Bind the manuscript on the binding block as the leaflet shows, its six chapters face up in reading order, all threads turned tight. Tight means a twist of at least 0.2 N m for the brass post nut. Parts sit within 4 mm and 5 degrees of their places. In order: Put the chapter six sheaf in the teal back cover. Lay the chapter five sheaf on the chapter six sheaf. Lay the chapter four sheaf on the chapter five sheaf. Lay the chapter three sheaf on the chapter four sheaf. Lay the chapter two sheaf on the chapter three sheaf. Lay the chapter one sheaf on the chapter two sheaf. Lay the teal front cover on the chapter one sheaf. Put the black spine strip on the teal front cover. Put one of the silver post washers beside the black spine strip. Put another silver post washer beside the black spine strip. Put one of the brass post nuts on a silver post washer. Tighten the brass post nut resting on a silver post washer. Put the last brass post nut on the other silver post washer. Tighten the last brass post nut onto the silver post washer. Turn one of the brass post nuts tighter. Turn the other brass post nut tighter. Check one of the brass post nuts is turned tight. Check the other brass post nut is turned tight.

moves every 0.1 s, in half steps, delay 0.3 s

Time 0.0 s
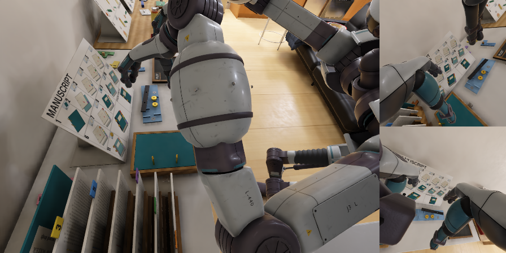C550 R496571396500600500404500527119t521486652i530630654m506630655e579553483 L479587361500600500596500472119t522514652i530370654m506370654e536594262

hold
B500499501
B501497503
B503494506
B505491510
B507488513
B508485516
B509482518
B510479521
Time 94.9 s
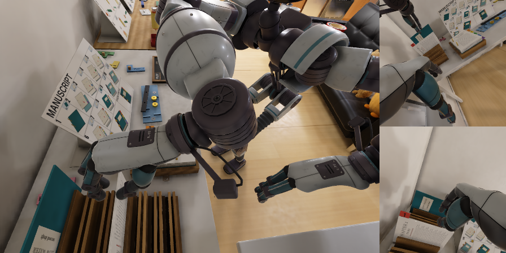C550 R470588278463591483407462497015t522540653i530576655m506576654e496549402 L574615295500600500599500512119t522514652i530370654m506370654e710553322

R498526501
hold
hold
hold
hold
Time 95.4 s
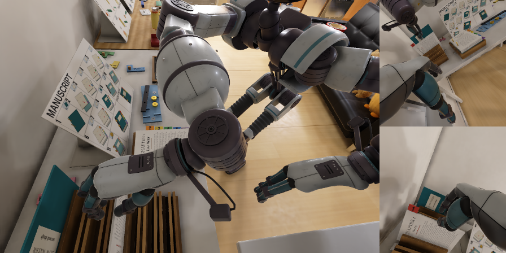C550 R470596275461590481409460494015t522540653i530576655m506576654e494557401 L574615295500600500599500512119t522514652i530370654m506370654e710554322

hold
hold
R500502500
hold
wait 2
R502512499
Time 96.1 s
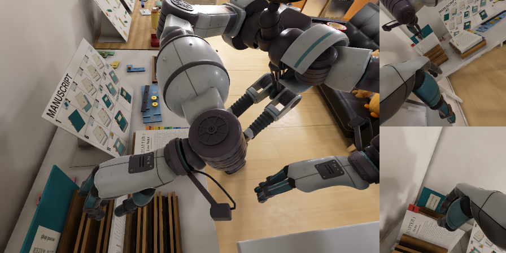C550 R470596275461590481409460494015t522540653i530576655m506576654e494557401 L574615295500600500599500512119t522514652i530370654m506370654e710554322

R502526499
R502532499
R502530499
R502528499
R502526499
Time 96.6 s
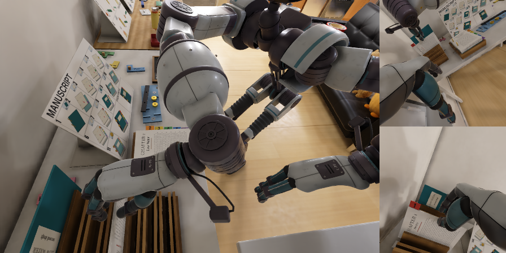C550 R470600275461590481409460494015t522540653i530576655m506576654e494559401 L574615295500600500599500512119t522514652i530370654m506370654e710554322

R500516500
hold
hold
hold
hold
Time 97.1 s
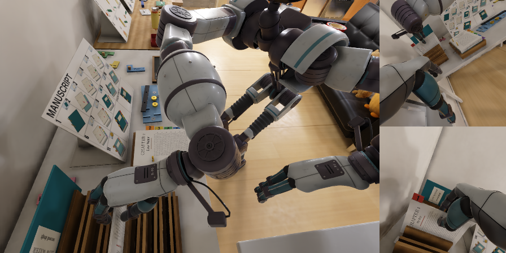C550 R470606275461590481409460494015t522540653i530576655m506576654e494562400 L574615295500600500599500512119t522514652i530370654m506370654e710554322

hold
R500498500
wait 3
Rt500503500i500496500m500497500
Rt500505500i500495500m500495500
Ri500494500
Rt500504500i500494500m500495500
Rt500504500i500494500m500495500
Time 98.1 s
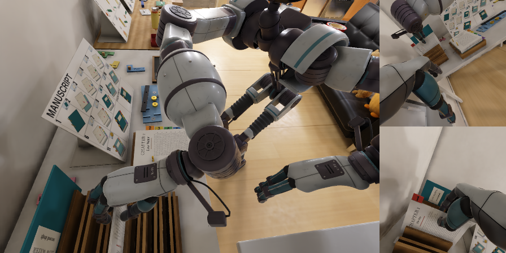C550 R470605275461590481409460494012t522541653i530574655m506574654e494562400 L574615295500600500599500512119t522514652i530370654m506370654e710554322

Rt500499500i500496500m500495500
Rt500504498i500496498m500499499
Rt501513496i499492496m500498498
Rt502521493i499488495m501496497
Rt502522492i499487495m501495497
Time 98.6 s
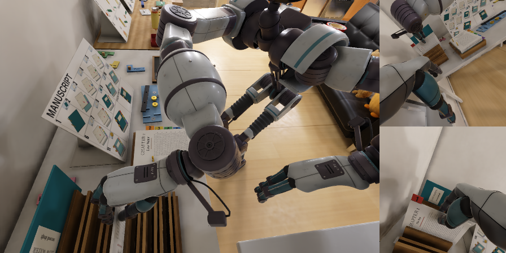C550 R470605275461590481409460494004t522544654i530568656m506569655e494562400 L574615295500600500599500512119t522514652i530370654m506370654e710554322

Rt502520493i500486495m501494497
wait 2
R498488501500498494500
R498476499500498487500
R496462501503498482500
R496456501504496480500
